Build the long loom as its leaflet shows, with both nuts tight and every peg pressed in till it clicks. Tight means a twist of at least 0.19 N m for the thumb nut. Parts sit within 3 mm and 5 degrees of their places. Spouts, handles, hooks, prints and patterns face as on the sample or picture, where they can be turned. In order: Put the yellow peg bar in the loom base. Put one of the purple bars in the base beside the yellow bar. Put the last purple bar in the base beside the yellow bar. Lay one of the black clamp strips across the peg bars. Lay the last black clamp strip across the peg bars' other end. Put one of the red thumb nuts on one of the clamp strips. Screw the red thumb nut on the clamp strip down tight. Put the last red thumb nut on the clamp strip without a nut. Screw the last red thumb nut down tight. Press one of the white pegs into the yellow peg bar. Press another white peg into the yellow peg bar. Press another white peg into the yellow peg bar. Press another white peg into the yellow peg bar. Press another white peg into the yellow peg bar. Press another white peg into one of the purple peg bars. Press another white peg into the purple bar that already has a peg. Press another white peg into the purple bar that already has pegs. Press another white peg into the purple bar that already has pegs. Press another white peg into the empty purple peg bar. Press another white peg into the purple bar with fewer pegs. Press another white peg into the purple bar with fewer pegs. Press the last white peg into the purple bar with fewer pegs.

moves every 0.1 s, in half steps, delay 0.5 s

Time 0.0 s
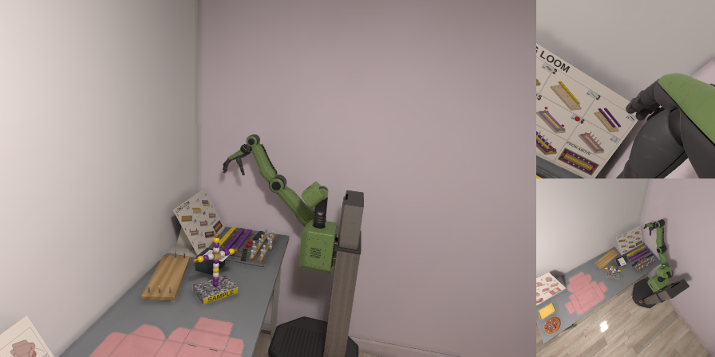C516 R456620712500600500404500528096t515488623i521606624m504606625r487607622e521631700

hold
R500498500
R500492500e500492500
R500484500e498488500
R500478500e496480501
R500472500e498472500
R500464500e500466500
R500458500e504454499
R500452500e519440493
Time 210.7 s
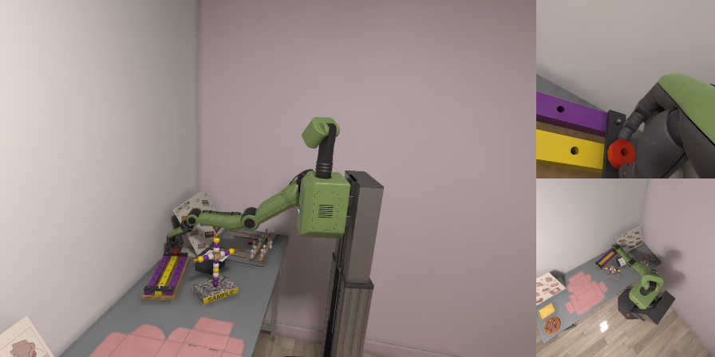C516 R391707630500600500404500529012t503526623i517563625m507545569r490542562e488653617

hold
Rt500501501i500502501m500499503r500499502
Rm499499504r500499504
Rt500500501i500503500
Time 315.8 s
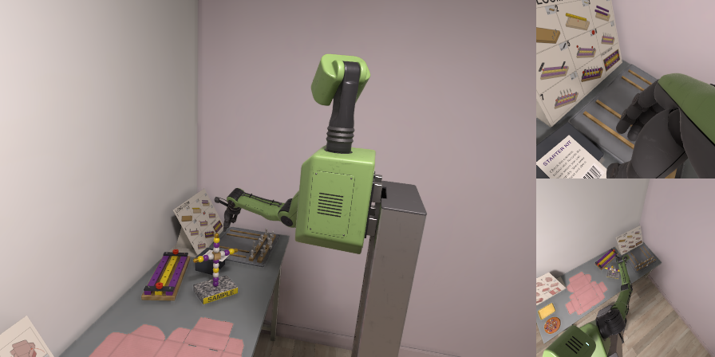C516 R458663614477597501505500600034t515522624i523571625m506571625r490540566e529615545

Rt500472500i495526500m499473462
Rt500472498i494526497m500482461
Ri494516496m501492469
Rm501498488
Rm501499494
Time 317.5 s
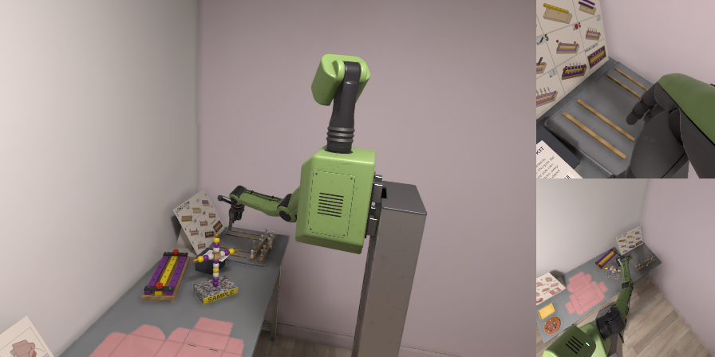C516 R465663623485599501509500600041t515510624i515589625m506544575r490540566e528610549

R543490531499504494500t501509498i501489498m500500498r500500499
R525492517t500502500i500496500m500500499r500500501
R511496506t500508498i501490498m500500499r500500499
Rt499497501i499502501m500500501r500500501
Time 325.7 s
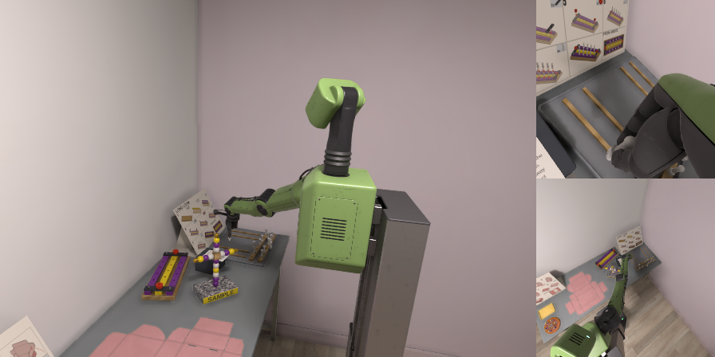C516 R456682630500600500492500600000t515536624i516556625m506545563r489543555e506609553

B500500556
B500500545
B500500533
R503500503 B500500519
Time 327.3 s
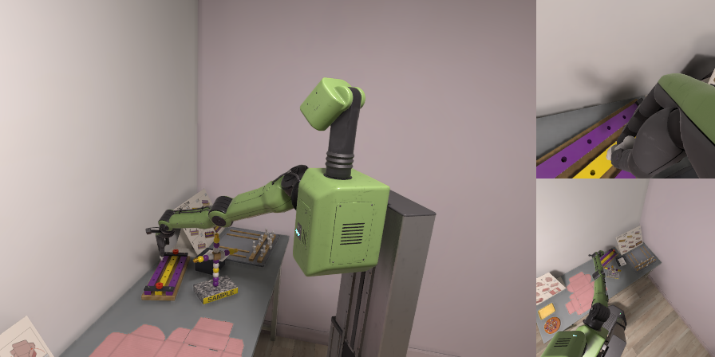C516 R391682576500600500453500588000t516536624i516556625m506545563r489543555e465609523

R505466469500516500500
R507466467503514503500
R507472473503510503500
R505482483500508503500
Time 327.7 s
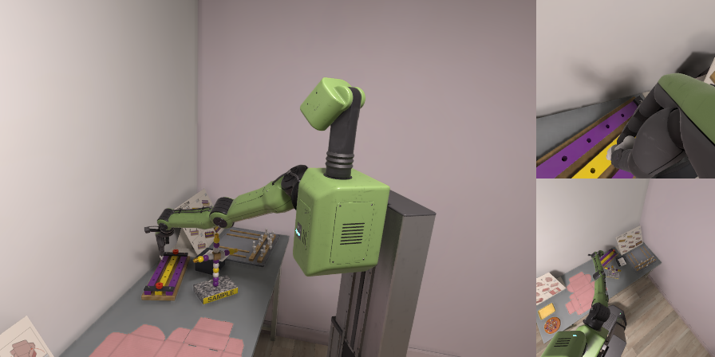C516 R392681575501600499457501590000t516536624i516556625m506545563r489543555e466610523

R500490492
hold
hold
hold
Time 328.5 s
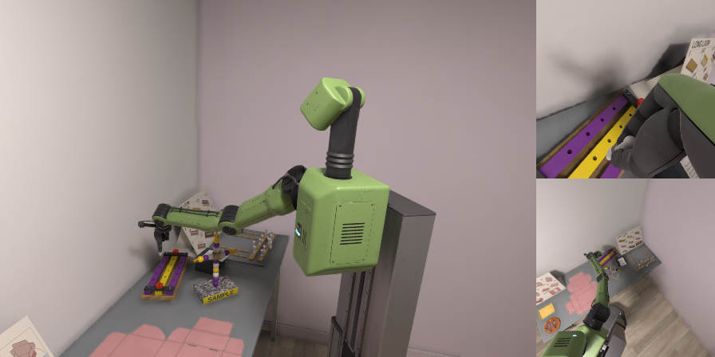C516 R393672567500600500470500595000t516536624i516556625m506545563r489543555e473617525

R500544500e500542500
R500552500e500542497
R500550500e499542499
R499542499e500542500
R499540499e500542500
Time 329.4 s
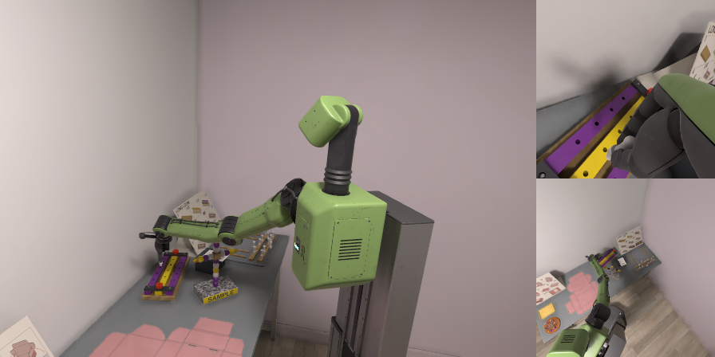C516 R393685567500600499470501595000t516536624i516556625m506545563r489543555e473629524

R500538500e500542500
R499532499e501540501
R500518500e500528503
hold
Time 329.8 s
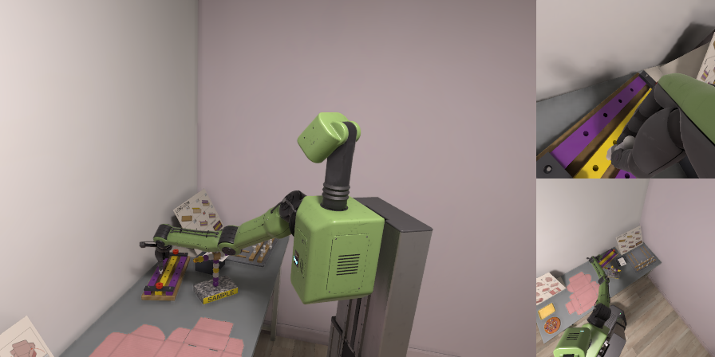C516 R393694567500600499470501595000t516536624i516556625m506545563r489543555e473638524

hold
R501500499
hold
hold
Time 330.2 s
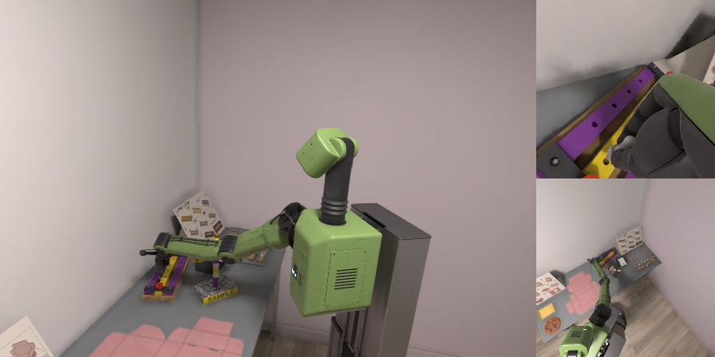C516 R393703567500600500470500595000t516536624i516556625m506545563r489543555e473648525

R504506501500502500500
R507510501
R507508501
R503504500
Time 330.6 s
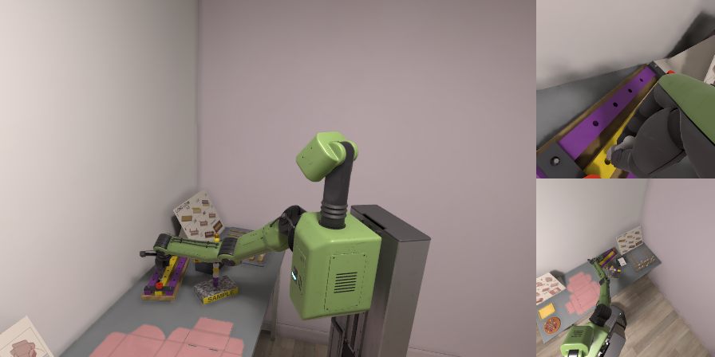C516 R393703567500600500470500595000t516536624i516556625m506545563r489543555e473649525

R500506500
R500512500500498500500
hold
R500504500500498500500
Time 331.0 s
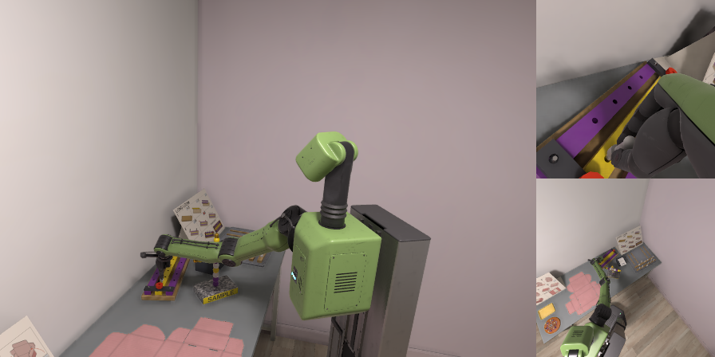C516 R394705567500600500471500596000t516536624i516556625m506545563r489543555e474649525

hold
hold
R501506499
R501512499500498500500
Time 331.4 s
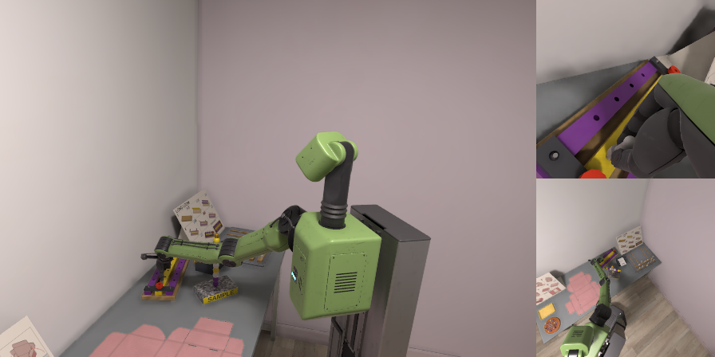C516 R394706567500600500470500595000t516536624i516556625m506545563r489543555e474650525

R501520499500496500500
R501528499500494500500
R501534499499494499500
R506538497500494497500
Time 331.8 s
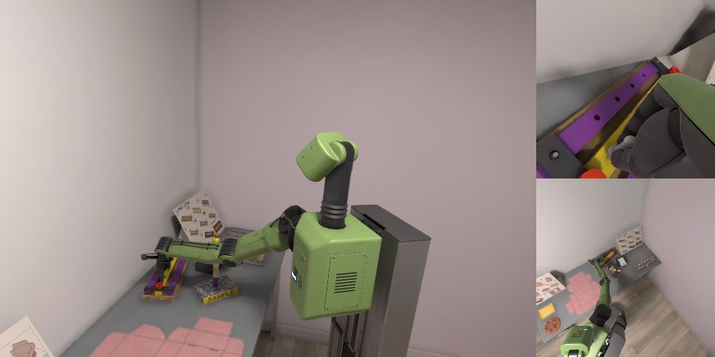C516 R394706567500600500469500595000t516536624i516556625m506545563r489543555e474650525

R507536499
hold
hold
hold
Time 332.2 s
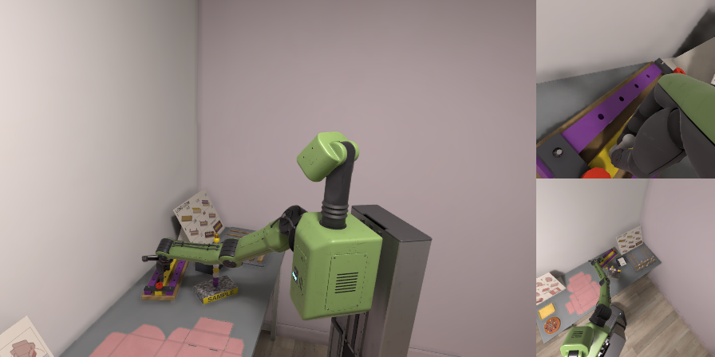C516 R394708567498600500466499594000t516537624i516556625m506545563r489543555e474650524

R508542500499498496500
R508548500
R510552498497496494500
R510558498
R510558498497498494500
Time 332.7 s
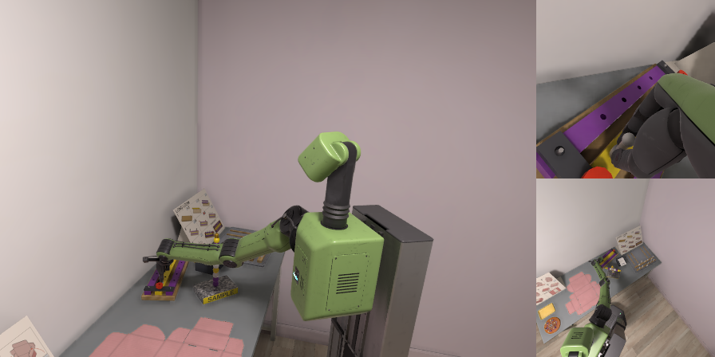C516 R393709567498600501464499593000t516537624i516556625m506545563r489543555e474650524

hold
hold
R510534498497506494500
R508514500497512494500t500507498i501492497
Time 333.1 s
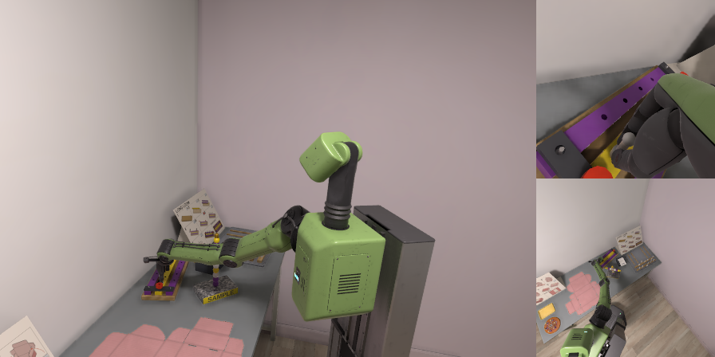C516 R393709567497600501462498592000t516537623i516555625m506545563r489543555e474650524

R507508501497510494500t500502499i500497499
R507502501t500499500i500501500
Rt501498500i500502500
Rt501497500i500503500
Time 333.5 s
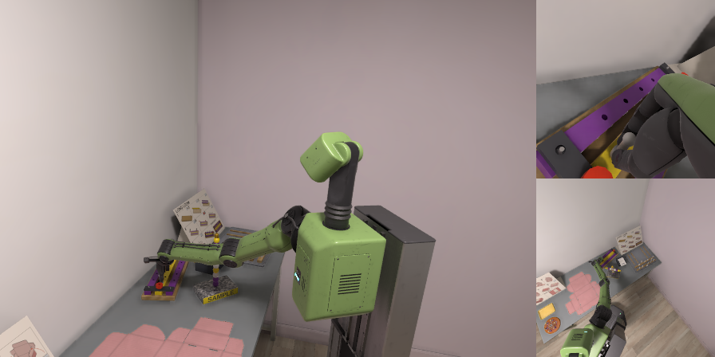C516 R393709567497600501462498593000t516537623i516556625m506545563r489543555e473650524

R503504500t500496500i499503500
Ri499504500
Rt500499500
R503496500500504500500i499503500
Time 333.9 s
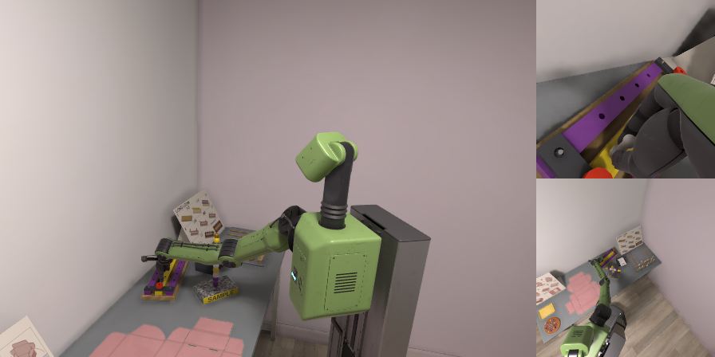C516 R394708567499600500467500595001t515536623i516557625m506545563r489543555e474650524

R503488503500506500500
R501488504
Rt500499500i500502500m500501503r500498504
Rt500498501m500498507r500499505
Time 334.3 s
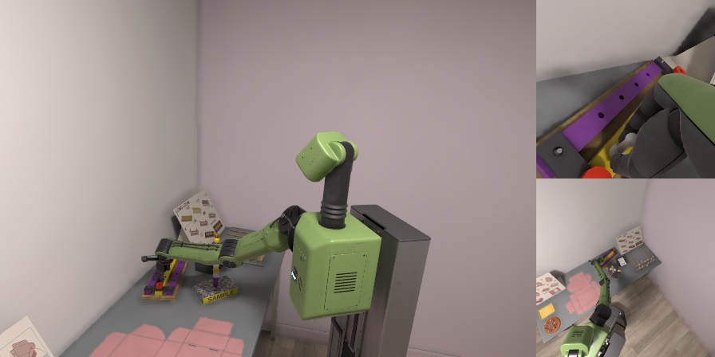C516 R394708567500600500467500595005t515532624i516560625m506545563r489543555e474650524

Ri500502501m500499504r501499505
Rt500498501m500499507r501499506
R500504500m500500505
R499508501500498500500t500503500i500497500m500500506r500499505
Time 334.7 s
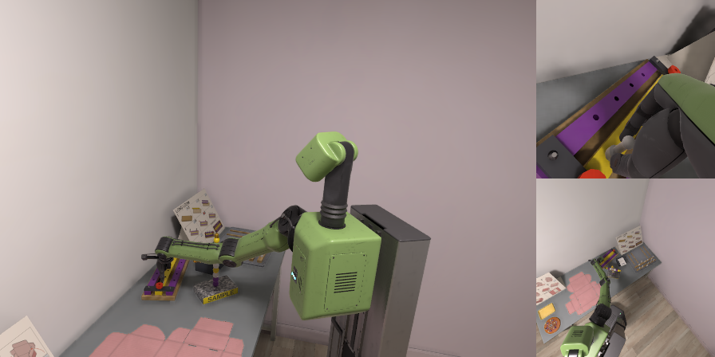C516 R395707567500600500470500595006t516532623i515562625m506545563r489543555e474650525

R499506501t499506500i500494500
Ri500494500
Rt500505500i501494500
Ri501494500
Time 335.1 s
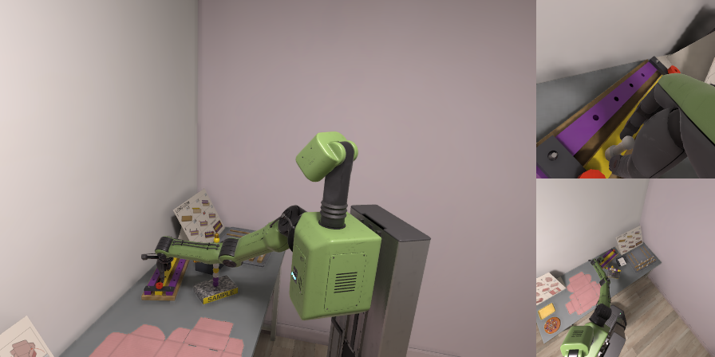C516 R394707567500600500470500595009t515530624i515565626m506544570r490541563e474650525

Rt500499500i501494500
Rt500503499i500496499
Rt501508497i501493497m500500498r500500498
Rt501514496i501491496m500500497r500500497
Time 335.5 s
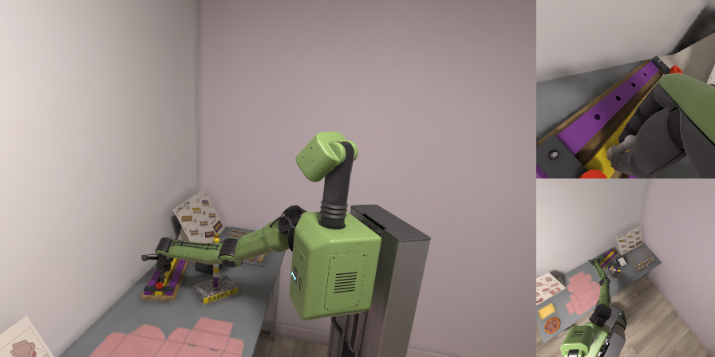C516 R394708568500600500469500595002t515534625i516559626m506544574r490540566e474650525

Rt502514496i502490496
Rt501513496i502489496m500500497r500500497
Rm500500497r500500497
Rm500500497
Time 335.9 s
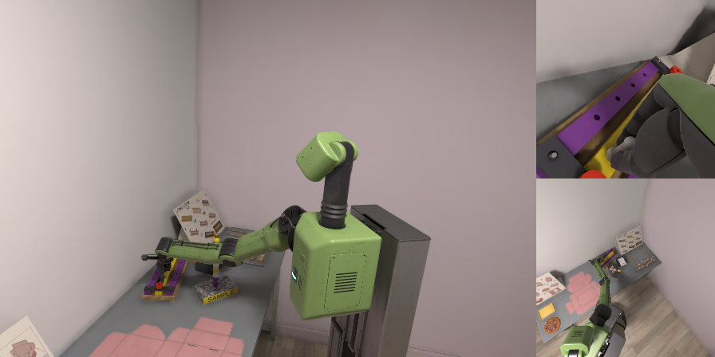C516 R394707568500600500469500595000t515534625i516556626m506544575r490540566e474650525

Rm500500497r500500497
hold
Rm500500497r500501497
hold
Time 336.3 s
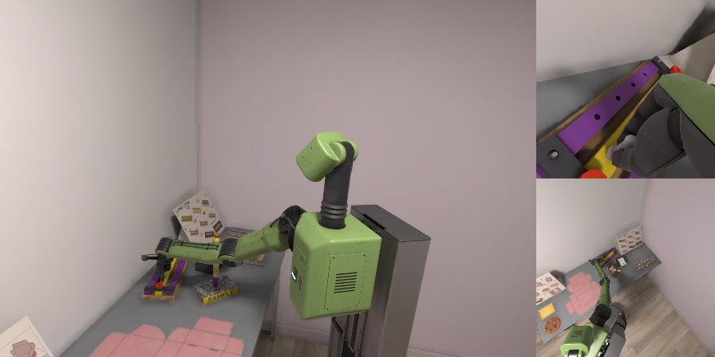C516 R394708568500600500469500595000t515537624i516556626m506544571r490540563e474650525

Rm500500497r500501498
hold
R500500497m500501497r500501498
R500498497
R500498497
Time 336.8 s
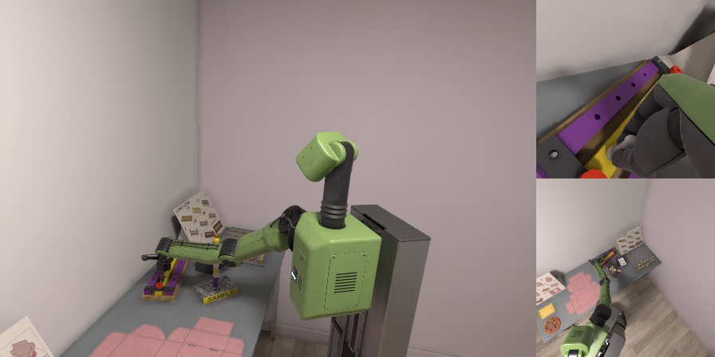C516 R394708568500600500469500595000t515537624i516556626m507544567r490541558e474650525

hold
hold
hold
R499504499500498500500
R499510499500496500500
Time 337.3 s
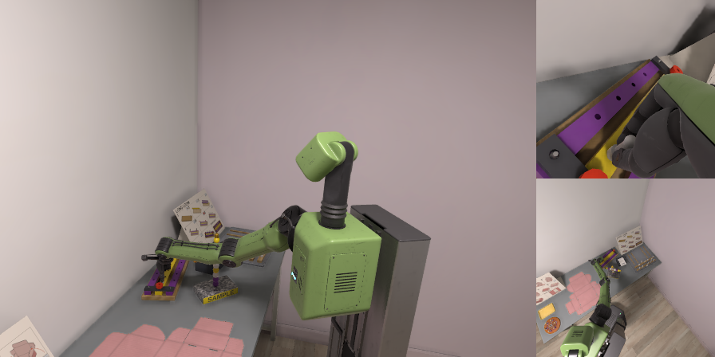C516 R394707567500600500469500595000t515537624i516556626m507545563r490542556e474650525

R501516499500496500500
R503524497500496497500
R503532497500494497500
R504536499t503510497r500501500
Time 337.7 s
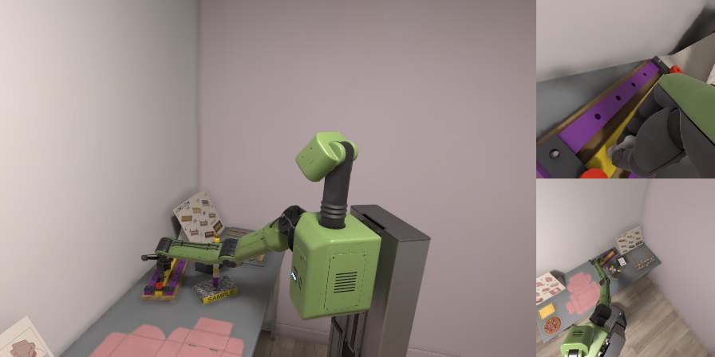C516 R394708567500600500469500595000t515537624i516556626m507545563r490542556e474650525

R506536500500498497500t502510497
hold
R506534500499500496500
hold
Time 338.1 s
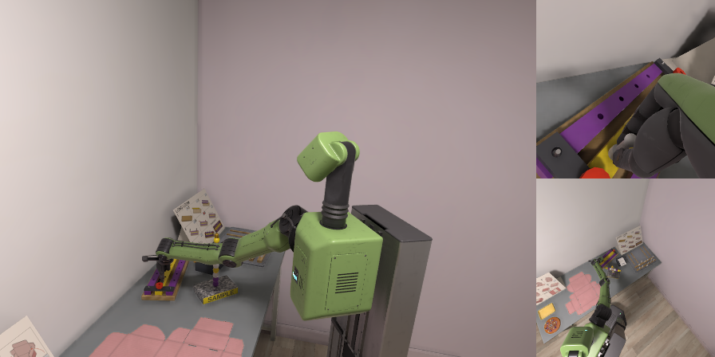C516 R394708567499600500466499594000t514538624i516556626m507545563r490542556e474650524

R507536499
R507540499499498496500
R508546500
R508552500499496496500
R507550499
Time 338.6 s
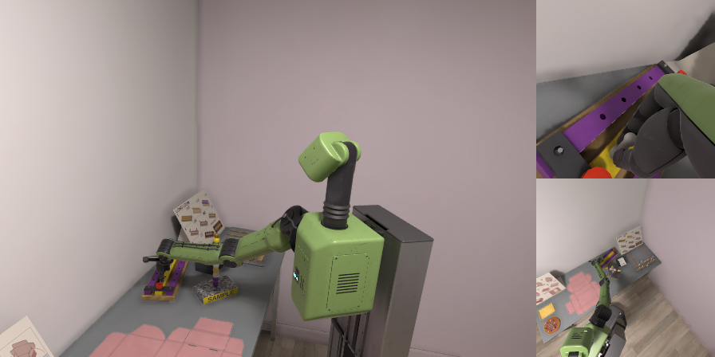C516 R394709567498600501464499593000t514537624i516556626m507545563r490543556e474650524

R507550499
hold
hold
R506526500497506494500
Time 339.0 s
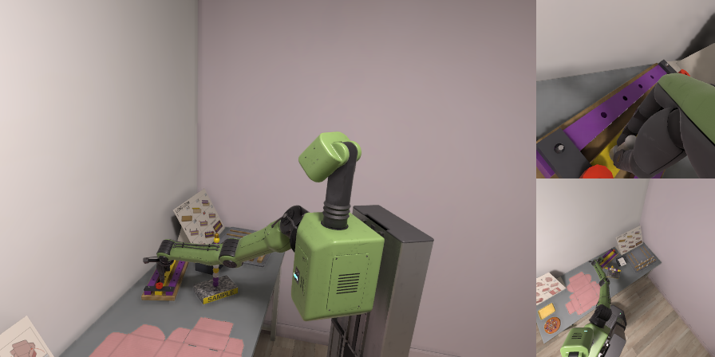C516 R394710567498600501463499593000t513536624i516555625m507545563r490543556e474650524

R506506500497510494500t502509497i501492497
R503500503499508496500t500503499i500497499
R503494500499506499500t500499500i500501500
Rt500498500i500502500
Rt500497500i500503500
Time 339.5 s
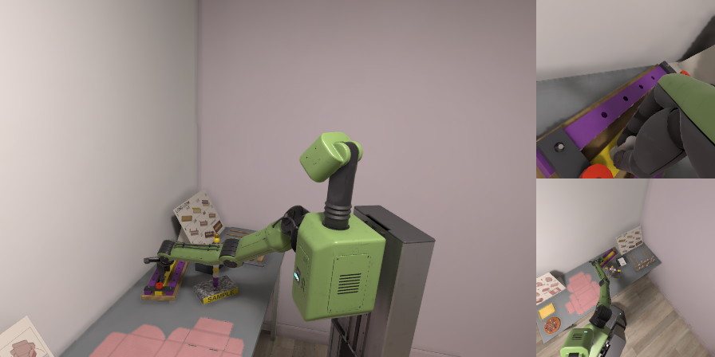C516 R394710567498600501462498592000t513536624i516555625m507545563r490543556e474650524

Rt500496500i499503500
Rt501496500i499506500m500499505r500498504
Rt502497500m500499504r500497506
Rm500499508r500498507
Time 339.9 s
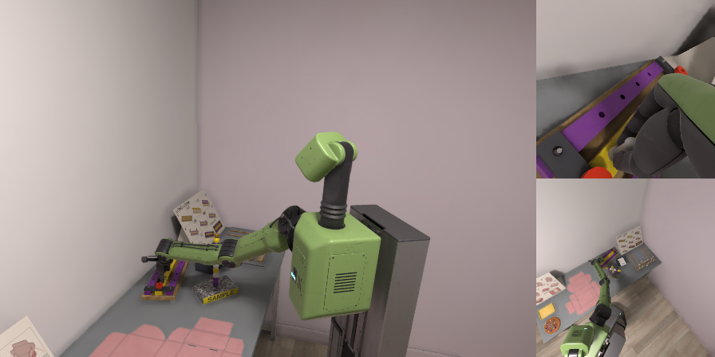C516 R394709567500600500467500595001t513535624i516556625m507545563r490543556e474650524

R500492500500502500500i500502500m500500504r500499506
R500478500500506500500m500501504r500500504
R501466499500508500500m500500502r500500503
R501460499500508500500m499500502
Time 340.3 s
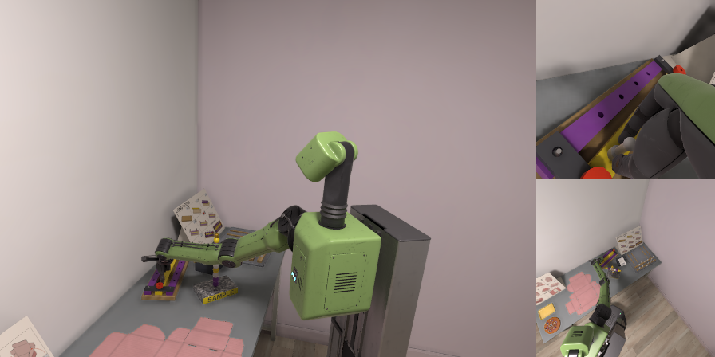C516 R394709567500600500468500595006t513531624i516560625m507545564r490543556e474650524

R507462490501508499500m499500502
R518470470503504497500m500500502
R532480447506498494500m500500502
R549488425508490494500
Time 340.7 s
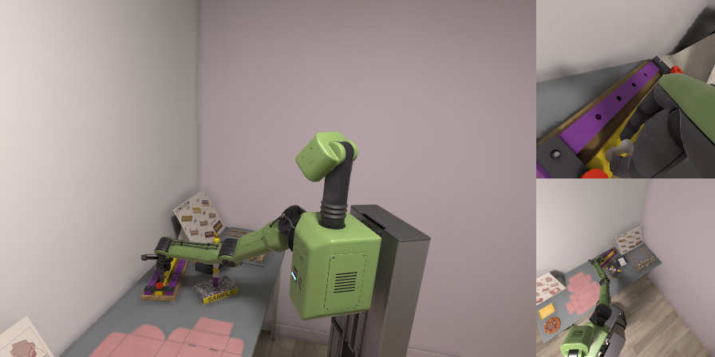C516 R394706567500600500470500595009t515530624i515564625m507544570r490540564e474649525

R558494409508482497500
R564498400506476500500
R567498400504474501500
R572500403501472501500
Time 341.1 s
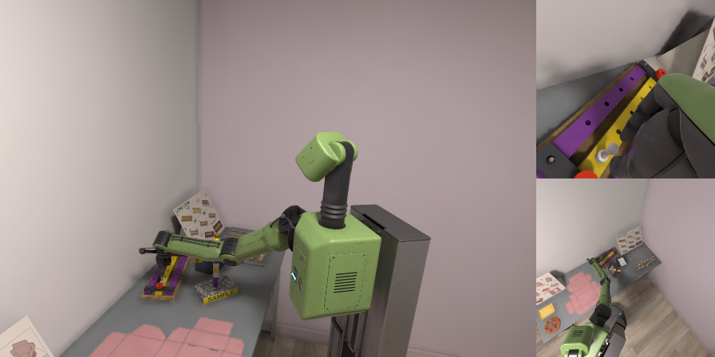C516 R396698564501600501475499597010t515530624i515564625m506544573r490541566e476650526

R577502407500472500500
R582502413497472500500
R587504417496472499500
R591504421494472497500
